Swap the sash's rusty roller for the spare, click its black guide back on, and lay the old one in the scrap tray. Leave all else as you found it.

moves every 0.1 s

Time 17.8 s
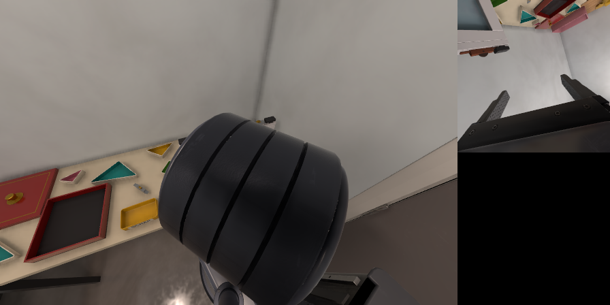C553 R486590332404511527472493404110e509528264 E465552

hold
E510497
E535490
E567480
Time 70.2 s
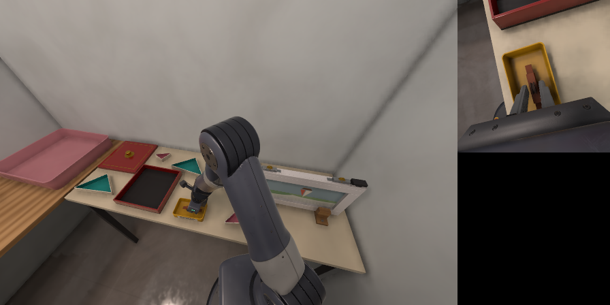C544 R461679344463593507518500598024e506549309 E497543

R501499499
hold
hold
hold
R501493500500500500504
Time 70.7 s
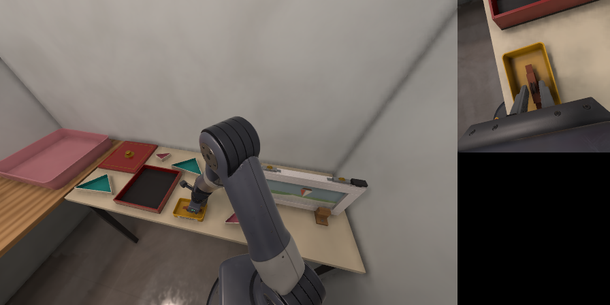C544 R461679344463592507518500598024e506549309 E497543

R501485500500500500517
R502472499
R503461499500500501525
R506452499
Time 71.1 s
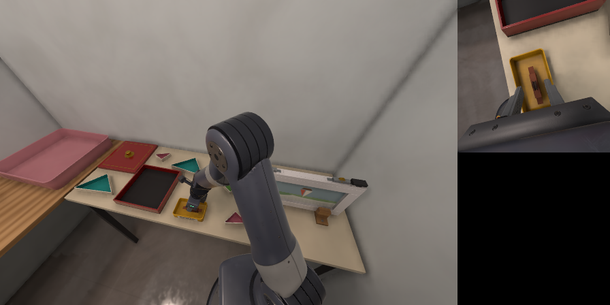C544 R461670344463592507518500598045e512543302 E497543

R509449498500500500525
R510452498
R509457498500500500512
R507469499
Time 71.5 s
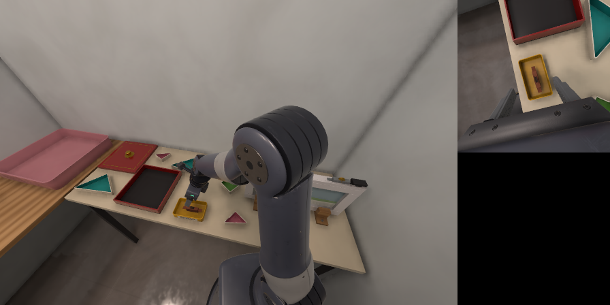C543 R465647343462592507518500598080e523534289 E497543

R504481499
R502491500
hold
hold
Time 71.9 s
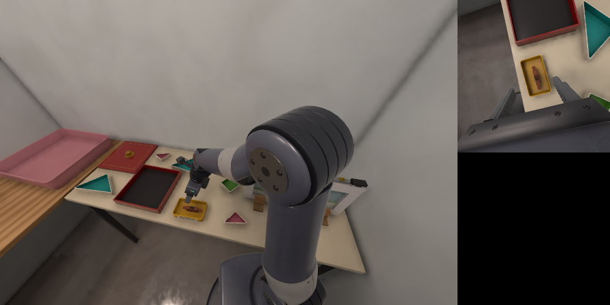C543 R466642343463592507518500598080e526533286 E497543

hold
hold
hold
hold
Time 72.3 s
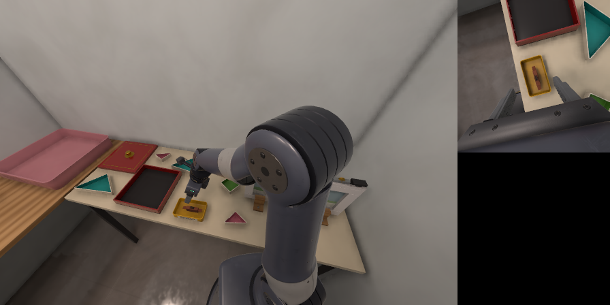C543 R466642343463592507518500598080e526533286 E497543

hold
hold
hold
hold
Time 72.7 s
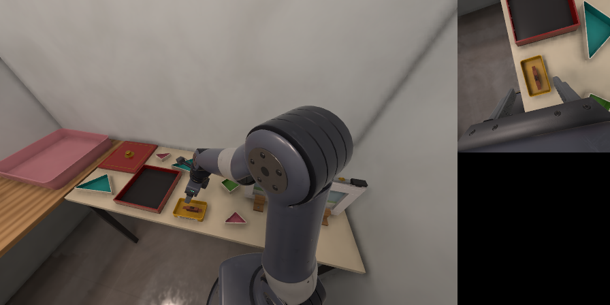C543 R466642343462592507518500598080e526533286 E497543

done
